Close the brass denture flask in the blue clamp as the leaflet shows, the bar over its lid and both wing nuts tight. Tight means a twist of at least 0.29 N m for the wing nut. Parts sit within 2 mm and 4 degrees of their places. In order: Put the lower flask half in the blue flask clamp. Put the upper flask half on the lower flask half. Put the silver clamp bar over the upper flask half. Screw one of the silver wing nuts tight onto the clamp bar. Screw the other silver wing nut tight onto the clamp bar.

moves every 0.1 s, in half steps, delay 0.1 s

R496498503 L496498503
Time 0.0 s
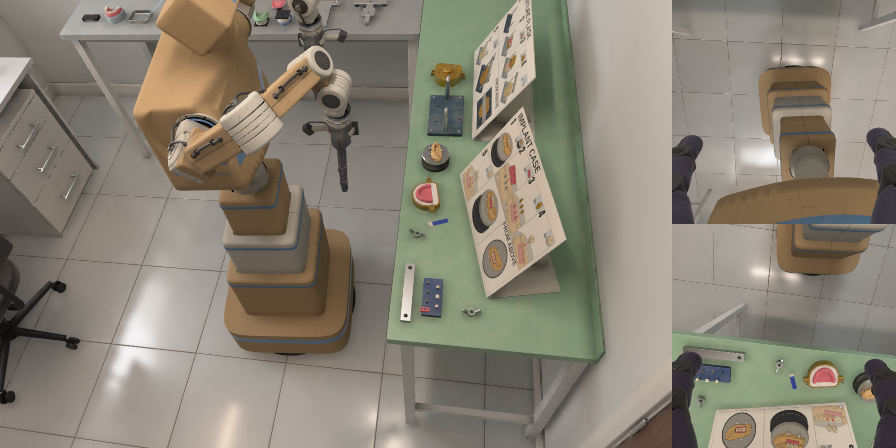C555 R476766477500600500507500600126t500426646i500574647e439686437 L460755545500600500493500400126t500575646i500426647e444677599

R496492503e512508496 L496492503e508500499
R498478502e527514490 L498478500e516492497
R498460500e529504489 L498462500e520480497
R498450500e518480497 L498452500e520474497
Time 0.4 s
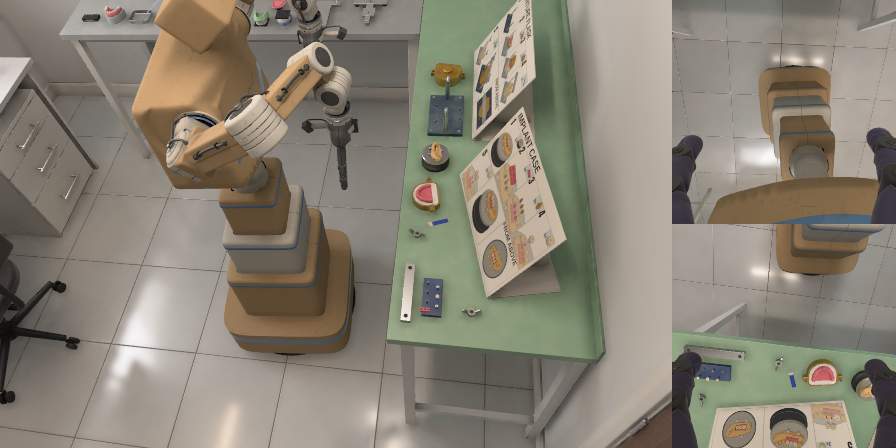C555 R476762477500600500507500600126t500426646i500574647e442687435 L460751545500600500493500400126t500575646i500426647e446675599

R496448503e507462503 L496448503e517472495
R496460503e505462503 L496458503e519476495
R496474503e504474501 L496476503e521488495
Le515502495
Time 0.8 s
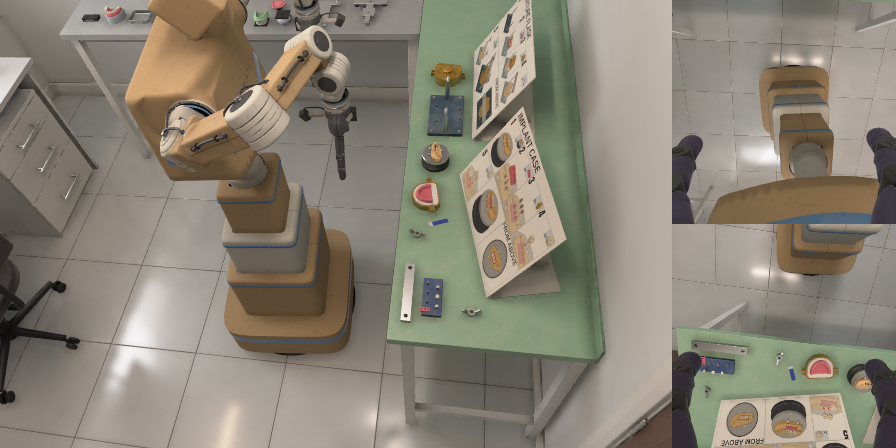C555 R476753477500600500507500600126t500426646i500574647e443680435 L460742545500600500493500400126t500575646i500426647e450669599

hold
hold
hold
L496496503
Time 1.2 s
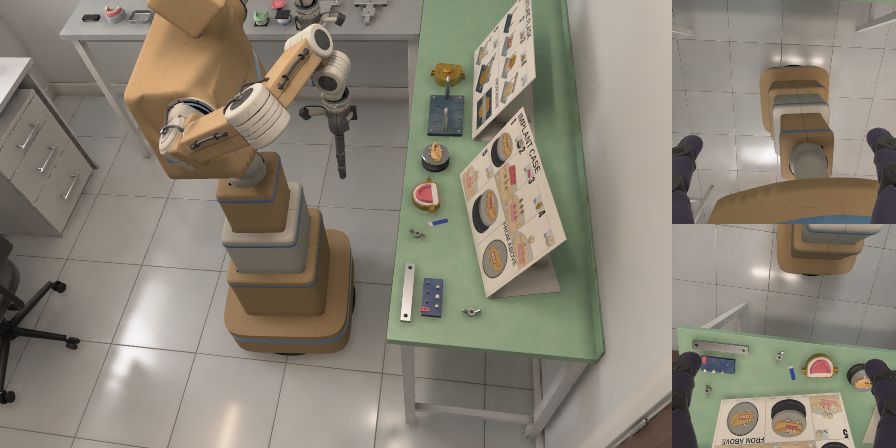C555 R476754477500600500507500600126t500426646i500574647e443679435 L460743545500600500493500400126t500575646i500426647e451670599

B502499499
B507497496
B514494492
B521490488
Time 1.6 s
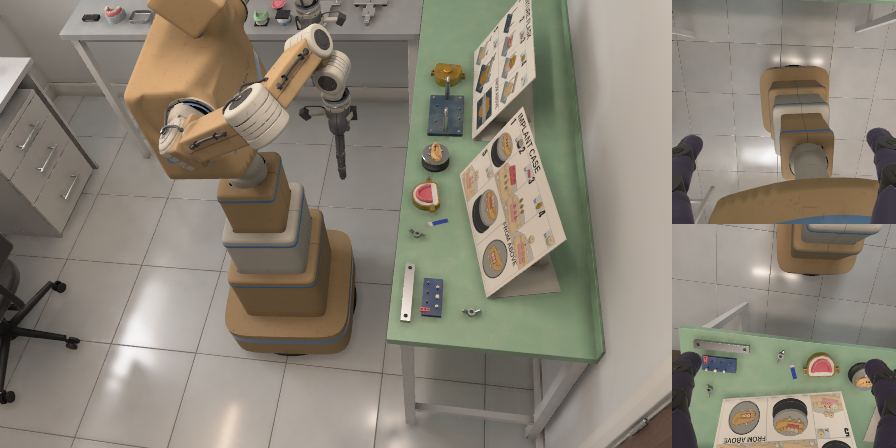C555 R478753475500600500508500600126t500426646i500574647e445680433 L462742543500600500492500400126t500575646i500426647e454670596

B528486483
B534483480
B537482478
B540481477
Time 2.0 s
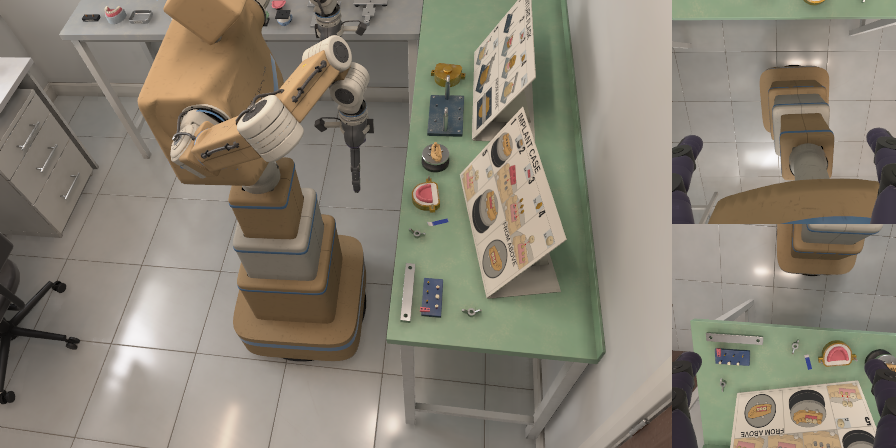C555 R488754462500600500513500599126t500426646i500574647e452680423 L476743531500600500487500401126t500575646i500426647e470670585

B542480475
B542479475
B540480476
B537482478
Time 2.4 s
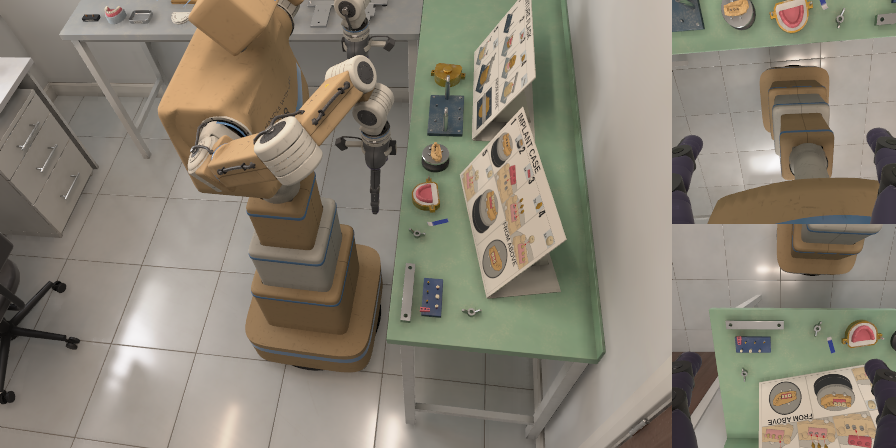C555 R499754446500600500520500598126t500426646i500574647e460679409 L492742515500600500480500402126t500575646i500426647e490670570

B533485481
B527487485
B520490489
B513494492
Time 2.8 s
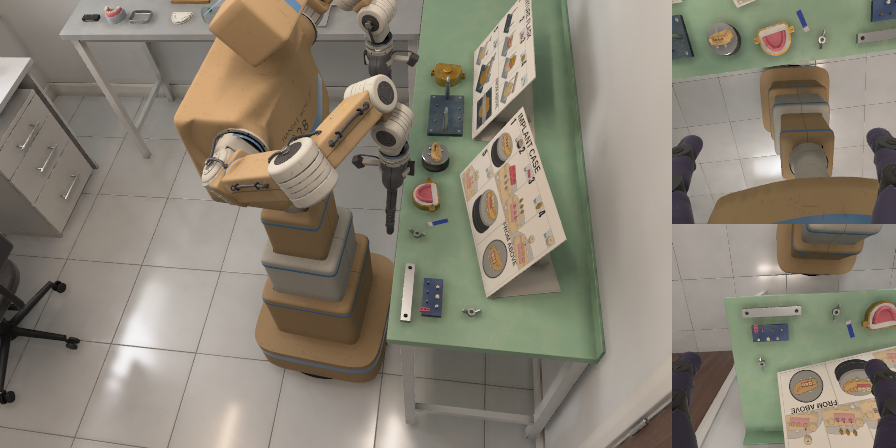C555 R506753434500600500525500597126t500426646i500574647e465679399 L502742504500600500475500403126t500575646i500426647e503670559

hold
hold
L497502507500498500500t500499500i500501500
L507520503500484500500t500488500i500512500e506506497
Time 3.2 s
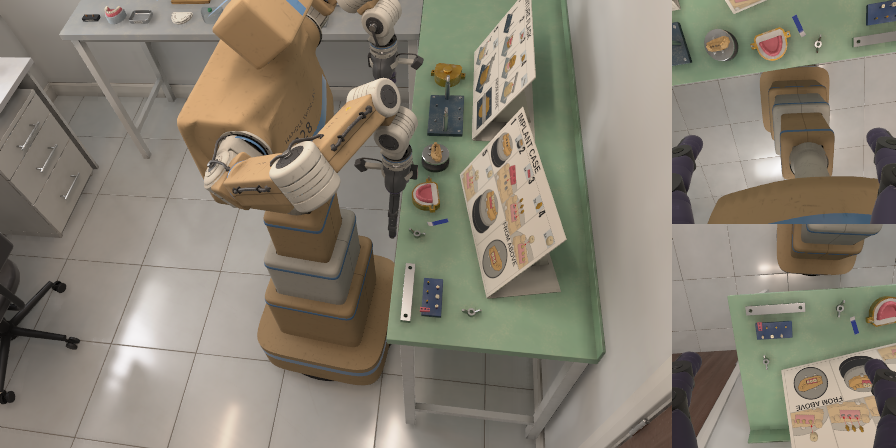C555 R506753434500600500525500597126t500426646i500574647e466679398 L503742503500600500475500403126t500574646i500426647e505670558

L516546499500468500500e508508501
L523570502500450500500t500489500i500511500e514516502
L525588506500436500500t500493500i500510500e528530498
L528596508498428498500t500494500i500504500e541548493
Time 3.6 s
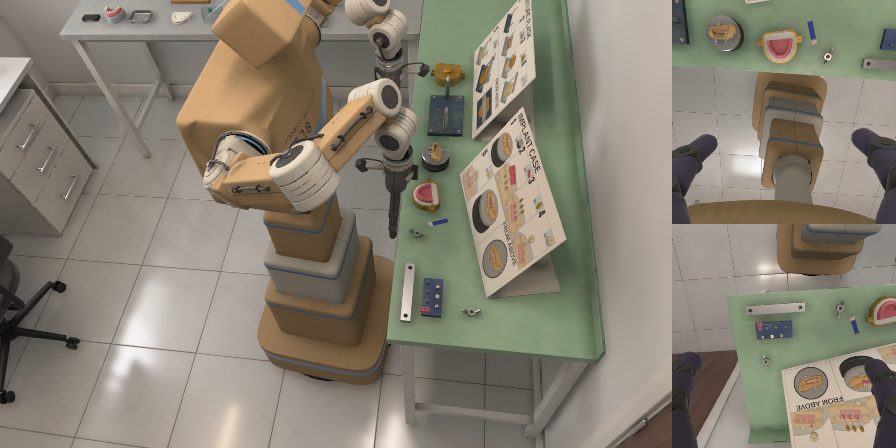C555 R506754433500600500525500597126t500426646i500574647e466680398 L508756503499600501508501400104t500561646i500440647e508673557

L528602508498426498500t500495500i500504500
L529600505498426498500t500496500i500504500
L529602505500424498500t500498501i500512501
L529602505500426498500t500500499i500503500
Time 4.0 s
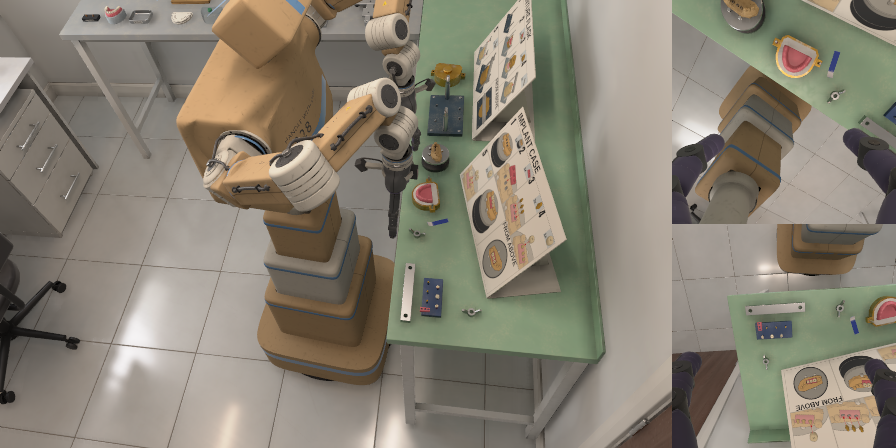C555 R506753433500600500525500597126t500426646i500574647e466679398 L514778504499600501558501418092t500555647i500447647e517687555

L530602507500426498500t500498500i500506500
L530600507498426498500t500485499i500521498
L529602505498426498500t500499500i500497499
L529602505498430498500
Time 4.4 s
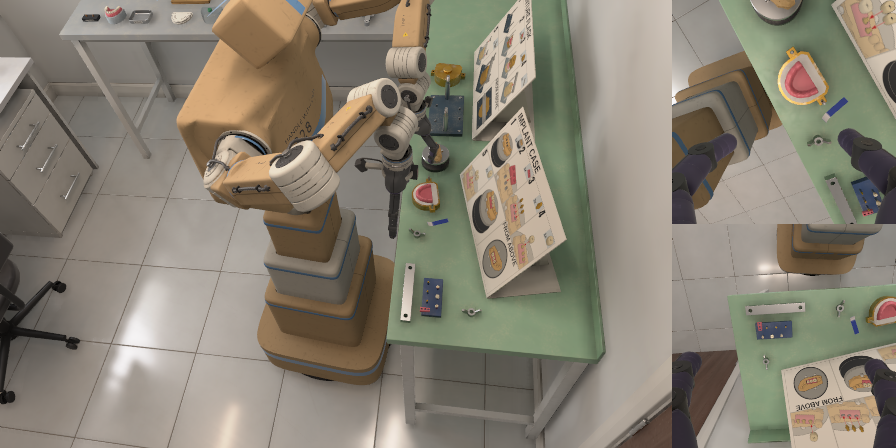C555 R506753433500600500525500597126t500426646i500574647e466679398 L521800505499600500591501459069t500546646i500461647e524705553

L527602506500436498500
L521598505500448498500
L513590504500464498500
L507572503500480498500
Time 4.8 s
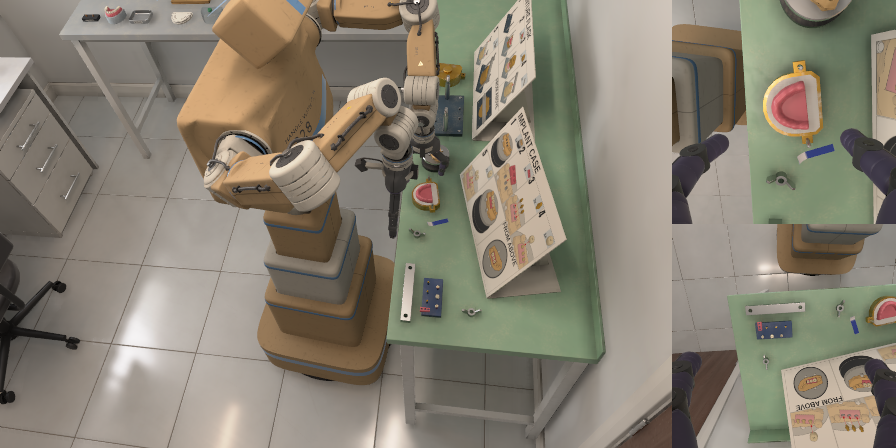C555 R506753433500600500525500597126t500426646i500574647e466679398 L525820506499600501600501496090t500554646i500447646e525722551

L502550502498492498500
L500526502
hold
L498498502500500498500
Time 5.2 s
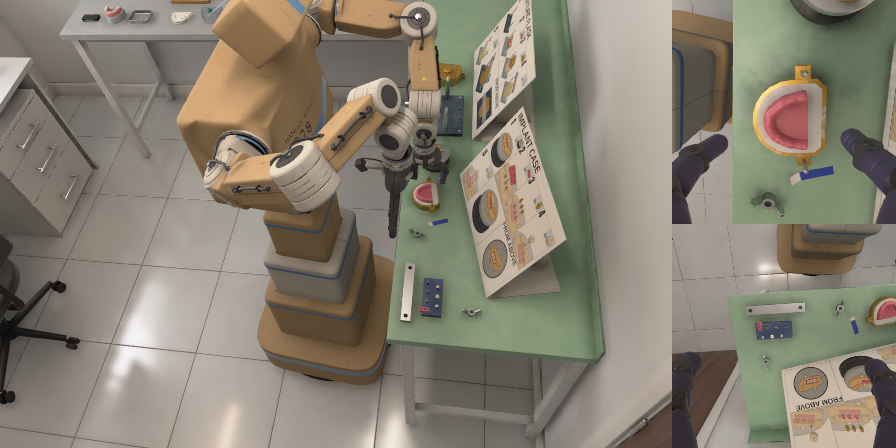C555 R506753433500600500525500597126t500426646i500574647e466679398 L526828506499600500600501500090t500554646i500447646e525727550

hold
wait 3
L498496502
L496494503
hold
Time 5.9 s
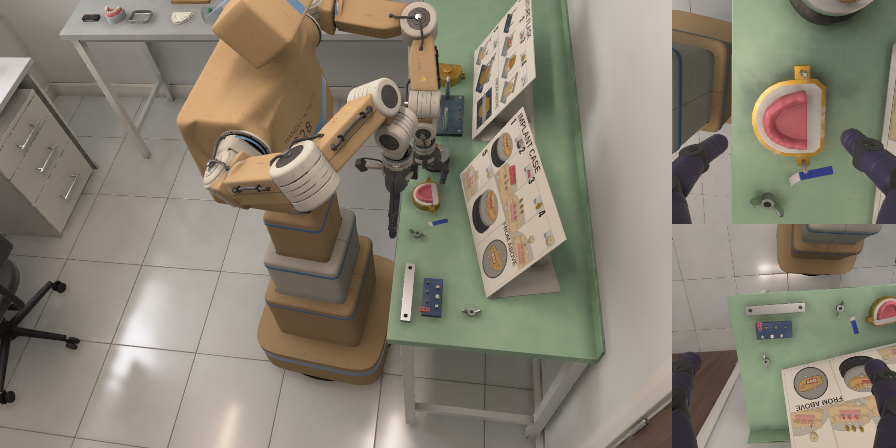C555 R506753433500600500525500597126t500426646i500574647e466679398 L526828506500600500600500500090t500554646i500447646e525727550

hold
hold
L502518498500498500500
L505540495
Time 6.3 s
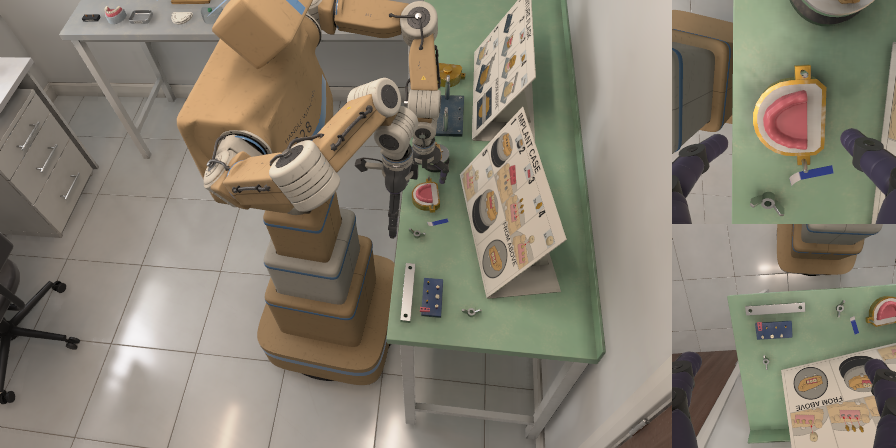C555 R506753433500600500525500597126t500426646i500574647e466679398 L526829506500600500600500500090t500554646i500447646e525728550

L506556497
L502556500
L500548500
L498532502
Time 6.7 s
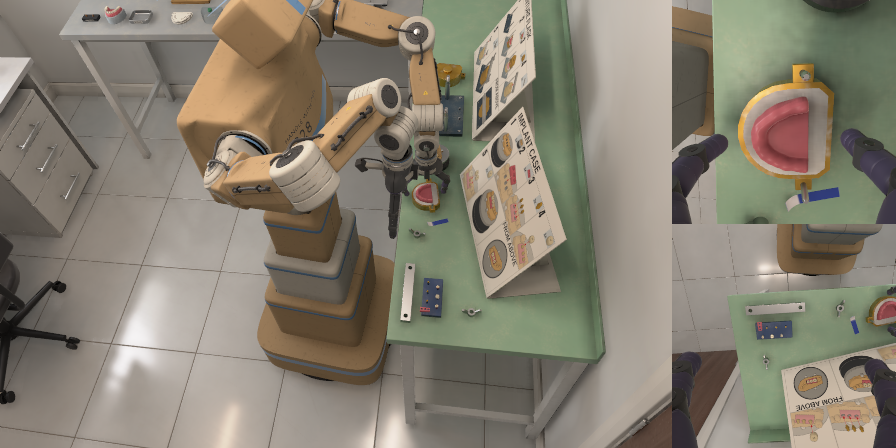C555 R506753433500600500525500597126t500426646i500574647e466679398 L527840505499600500600501501090t500554646i500447646e523736547

L498516502
hold
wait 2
Lt500495500i500506500
hold
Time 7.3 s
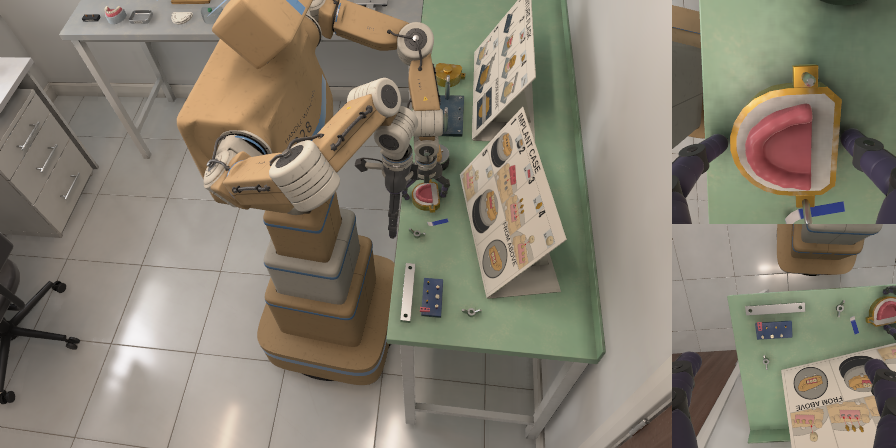C555 R506753433500600500525500597126t500426646i500574647e466679398 L527843505500600500600500501090t500554646i500447646e522738547

hold
Lt500498500i500506500
Li500506500
Lt500504500i500501500
Lt500496500i500512500
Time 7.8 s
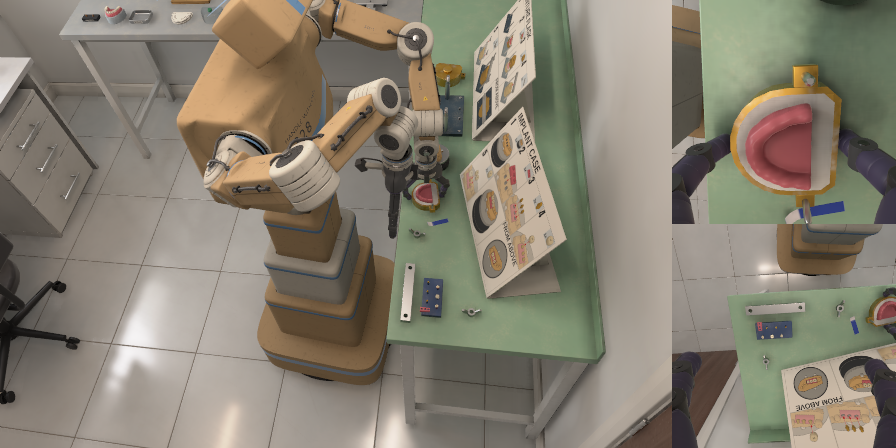C555 R506753433500600500525500597126t500426646i500574647e466679398 L527843505500600500600500501079t500549646i500454646e522738547

Lt500482499i500529496
Lt500469495i500545488
Lt500468494i500545486
Lt500465493i500548484
Lt500466493
hold
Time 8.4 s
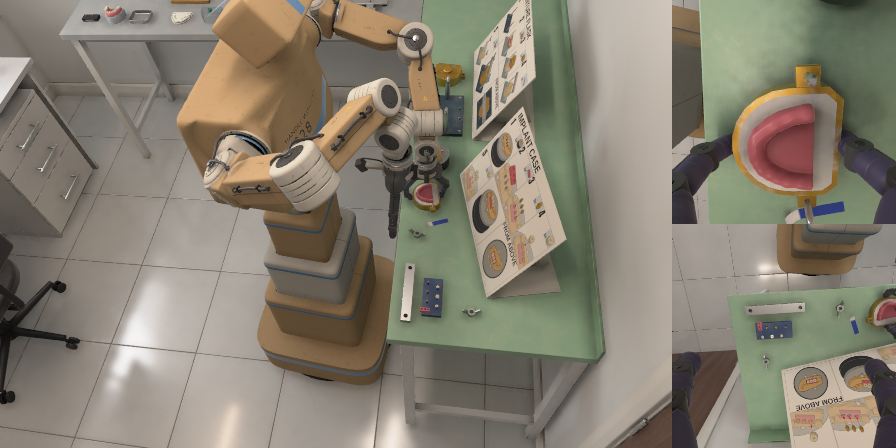C555 R506753433500600500525500597126t500426646i500574647e466679398 L527843505500600500600500500073t500546646i500457646e522738547

hold
L498472502
L498446502
L498416500
L498392502
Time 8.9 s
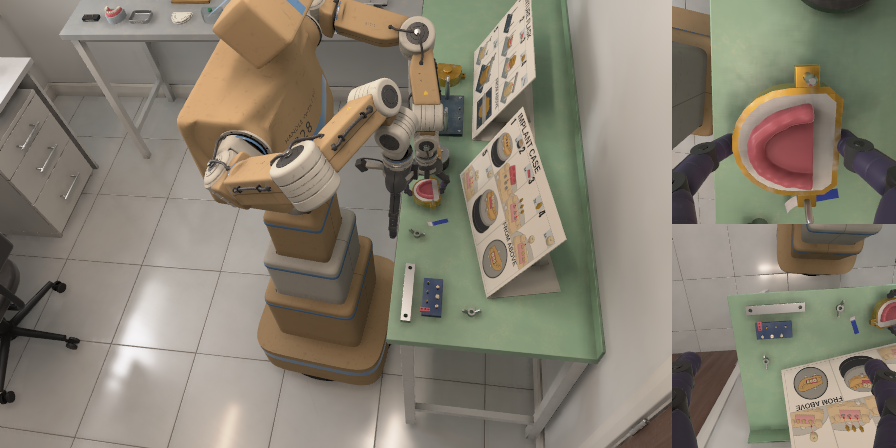C555 R506753433500600500525500597126t500426646i500574647e466679398 L527834505500600500600500501073t500546646i500457646e524732549

L500384514e514416526
L505392530
L513410557500502500500
L521436582500506500500
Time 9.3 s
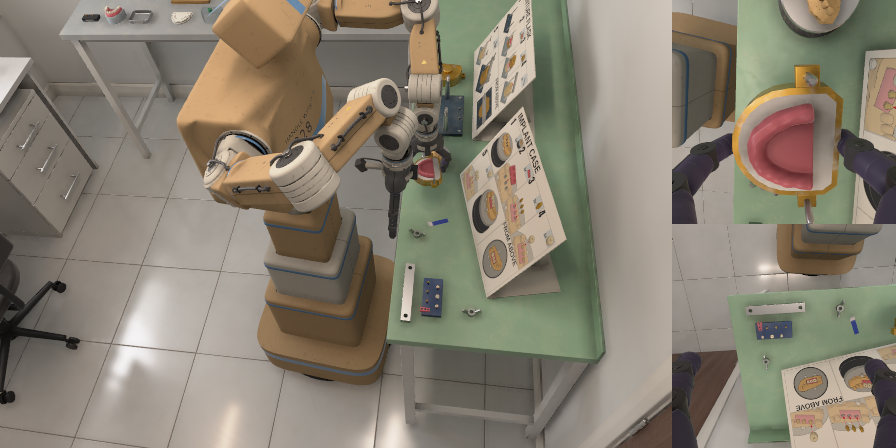C555 R506753433500600500525500597126t500426646i500574647e466679398 L528813510501600500600499500073t500546646i500457646e527716558

L526462601500506502500
L527482607500506502500
L528492611500506502500
L530494609502506500500
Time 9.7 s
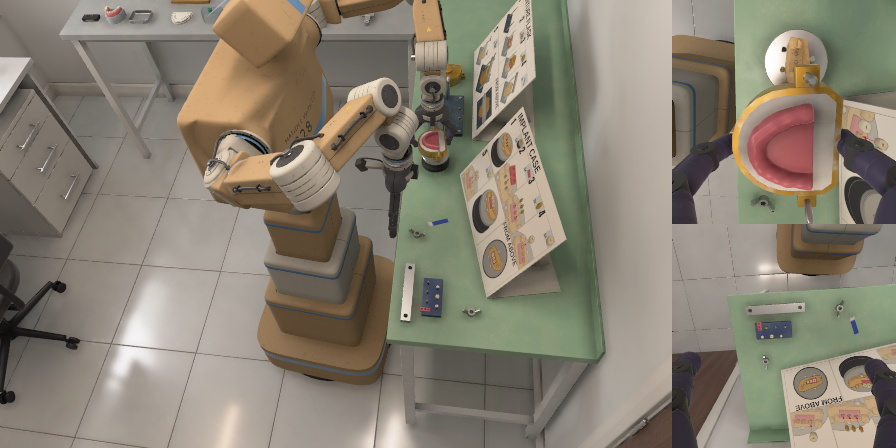C555 R506753434500600500525500597126t500426646i500574647e466679398 L535809532500600499600500495073t500546646i500457646e527712579

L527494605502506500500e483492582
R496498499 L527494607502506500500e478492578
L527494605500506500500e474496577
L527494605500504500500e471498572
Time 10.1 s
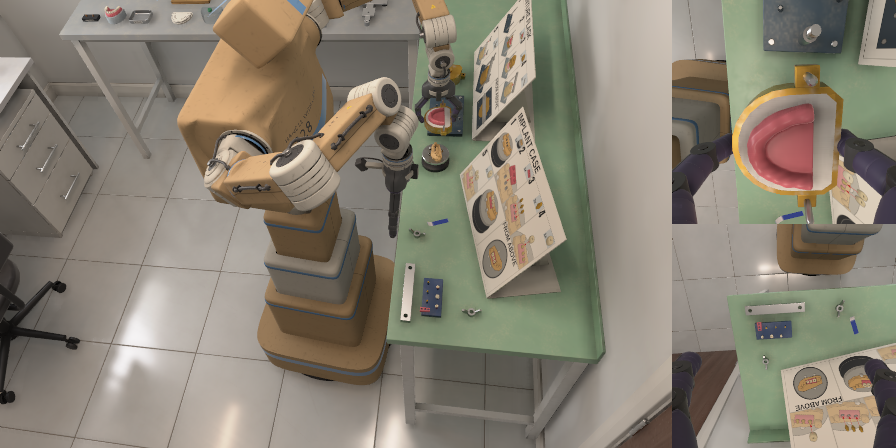C555 R506753434500600500525500597126t500426646i500574647e466679398 L541809554500600500600500491073t500546646i500457646e522711597

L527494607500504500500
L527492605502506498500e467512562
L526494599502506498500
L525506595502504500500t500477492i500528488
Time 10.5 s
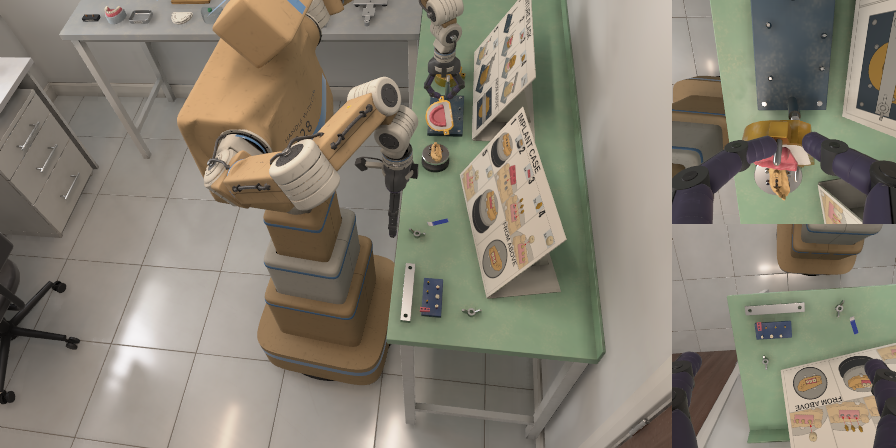C555 R506753434500600500525500597126t500426646i500574647e466680398 L547808577500600499599500487000t500515640i500500633e515713612

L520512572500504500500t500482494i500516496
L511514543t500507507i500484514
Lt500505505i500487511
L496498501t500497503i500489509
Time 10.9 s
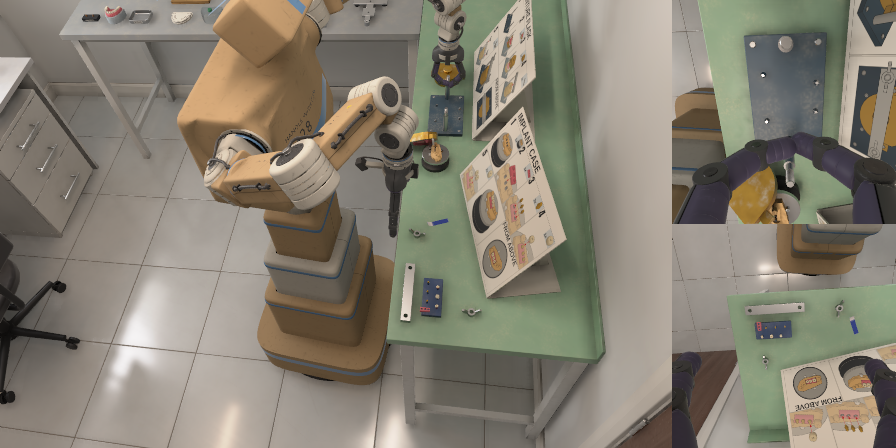C555 R506753434500600500525500597126t500426646i500574647e466680398 L550811587499600499599500485005t500516645i500494643e512715616

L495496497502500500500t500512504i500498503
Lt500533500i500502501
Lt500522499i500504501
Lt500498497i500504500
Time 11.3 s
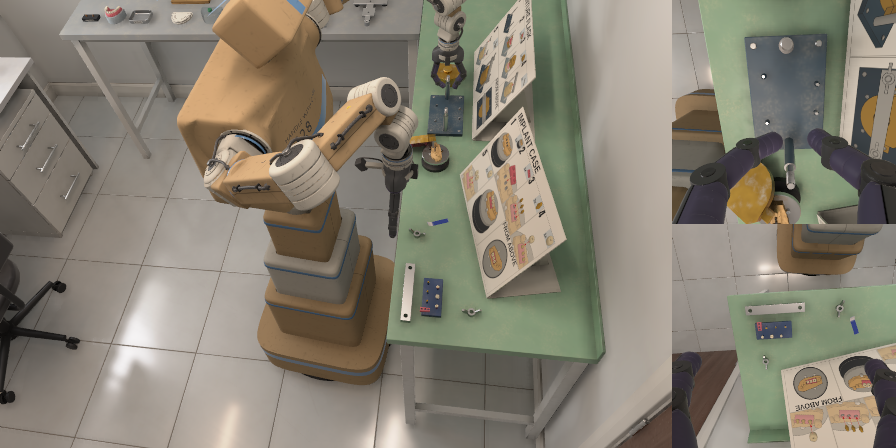C555 R506753434500600500525500597126t500426646i500574647e466680398 L550811587499600500599501485031t500540647i500492647e512715615

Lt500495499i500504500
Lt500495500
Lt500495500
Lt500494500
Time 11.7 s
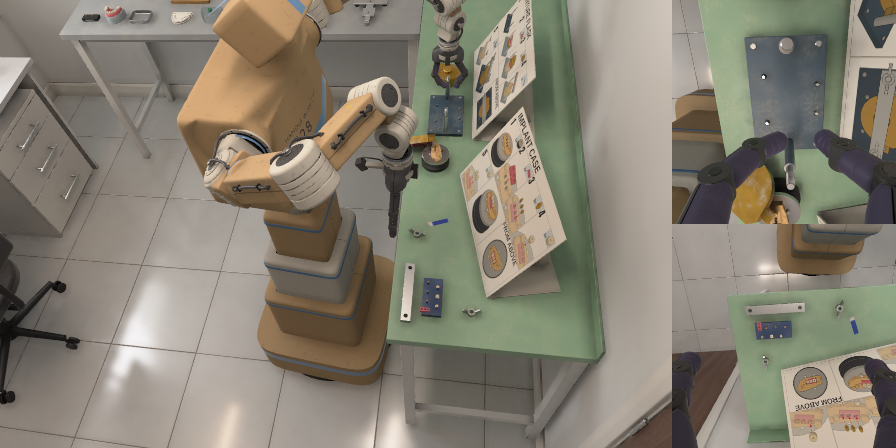C555 R506753434500600500525500597126t500426646i500574647e466680398 L550811587499600500599501485019t500531646i500496647e512715615

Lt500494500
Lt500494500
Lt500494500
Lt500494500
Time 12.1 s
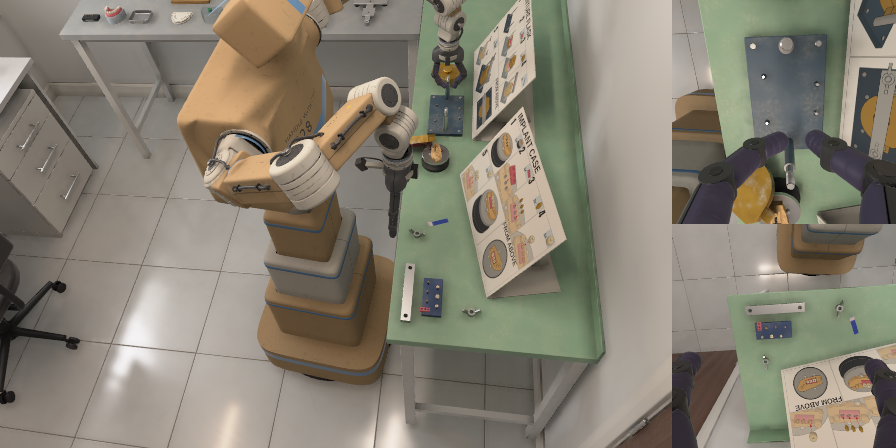C555 R506753434500600500525500597126t500426646i500574647e466680398 L550811587499600500599501485010t500523646i500496647e512715615

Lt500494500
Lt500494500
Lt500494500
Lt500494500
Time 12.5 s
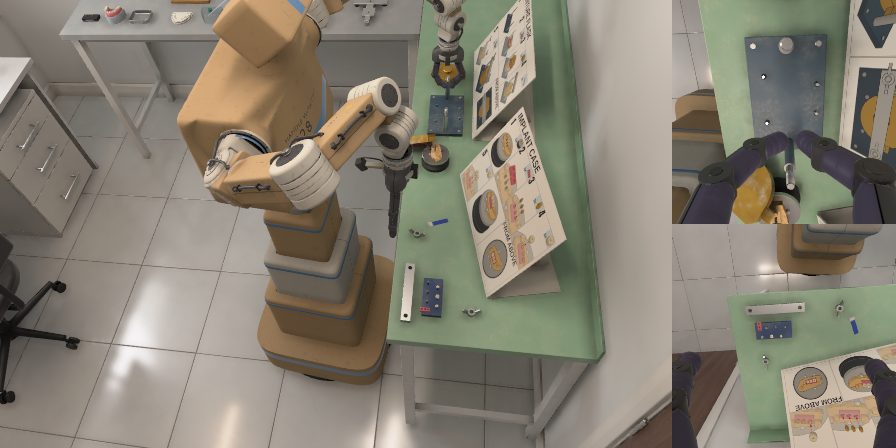C555 R506753434500600500525500597126t500426646i500574647e466680398 L550811587499600500599501485003t500516646i500496647e512715615

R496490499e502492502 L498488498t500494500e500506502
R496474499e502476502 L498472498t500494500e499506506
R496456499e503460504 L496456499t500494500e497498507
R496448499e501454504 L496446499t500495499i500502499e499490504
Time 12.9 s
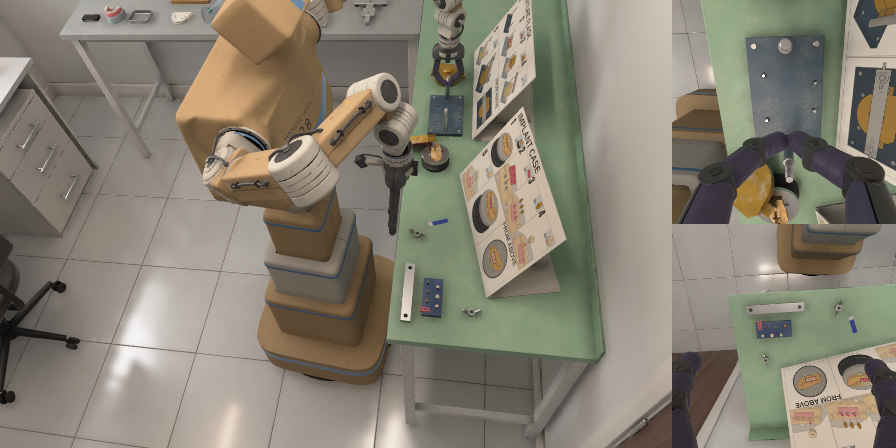C555 R506749434500600500525500597126t500426646i500574647e466675398 L550806587499600500599500485000t500510647i500495647e511715617

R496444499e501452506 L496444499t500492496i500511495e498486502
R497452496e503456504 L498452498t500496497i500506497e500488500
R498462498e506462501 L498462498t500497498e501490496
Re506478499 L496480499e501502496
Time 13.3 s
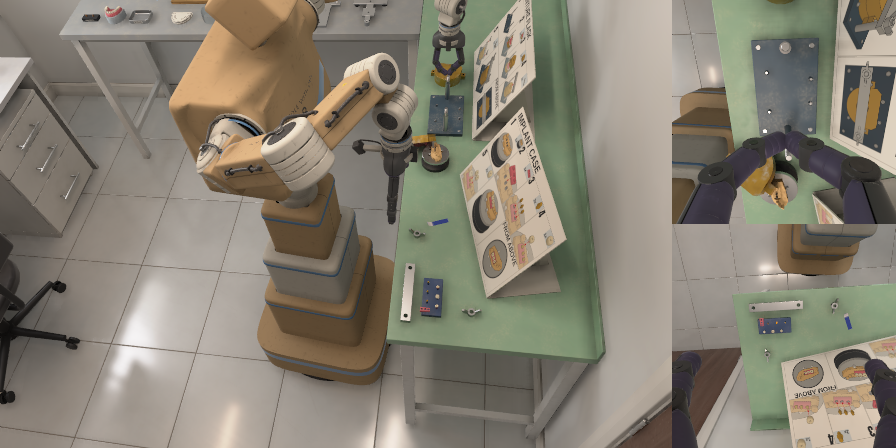C555 R506739434500600500525500597126t500426646i500574647e466665399 L550797587499600500599500485000t500508646i500496647e511712618

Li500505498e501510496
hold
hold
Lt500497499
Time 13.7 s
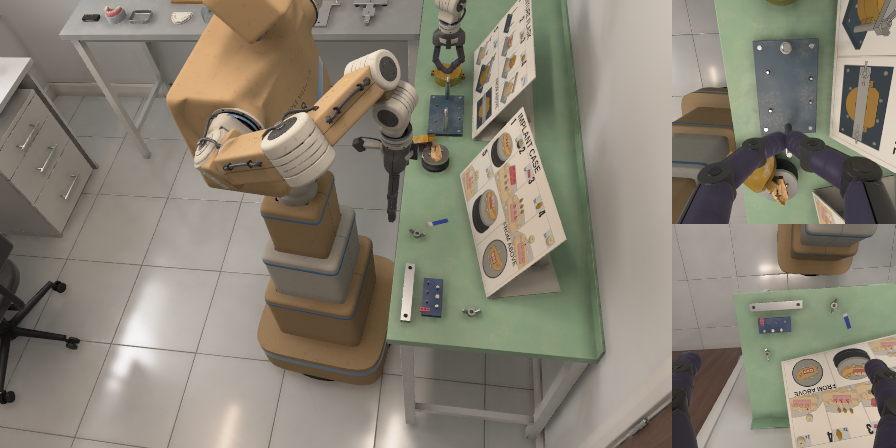C555 R506739434500600500525500597126t500426646i500574647e466664398 L550796587499600500599501485000t500509646i500496647e510713618

L496496499500498498500t500498499i500504498
L491504491501488492500t500511504i500490504e497500505
L485516484503474483500t500541507i500457507e490494512
L478526475502460473500t500557502i500434501e486496516
L471530472497448468500t500553496i500440496
